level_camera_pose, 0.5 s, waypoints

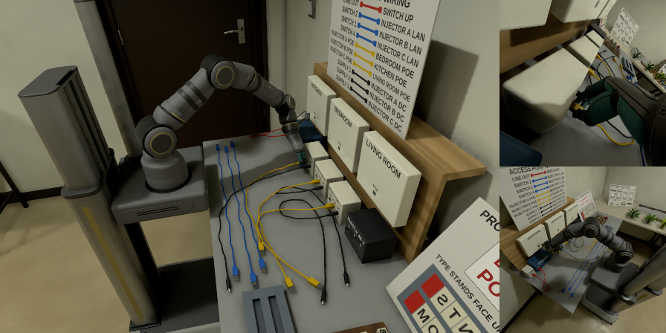R 145 664 955, 14 99 2, 10 0 -99, 8, tips 11 29 103, 20 49 106, 5 50 105. Base. Camera 1455, -4 58 82, 100 7 0
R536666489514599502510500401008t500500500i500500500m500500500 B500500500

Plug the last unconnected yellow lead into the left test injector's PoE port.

R539666490515599502511501401000t508538476i495478489m498480488
